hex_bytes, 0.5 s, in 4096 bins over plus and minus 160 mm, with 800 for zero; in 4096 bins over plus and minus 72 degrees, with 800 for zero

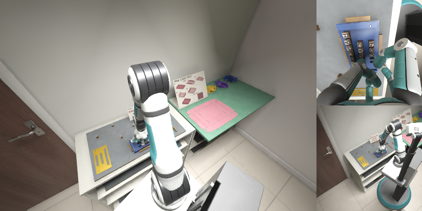R -113 777 468, -2 100 0, -46 -1 -89, 32, tips 0 28 100, 25 -8 109, 12 13 146, -16 22 108, -17 -8 147. Base. Camera 854, 0 67 74, 100 0 0

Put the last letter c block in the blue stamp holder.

1857A077E80F7B5B0BCA78008008008008008007F480E80D80080080080E81A7F0800800800
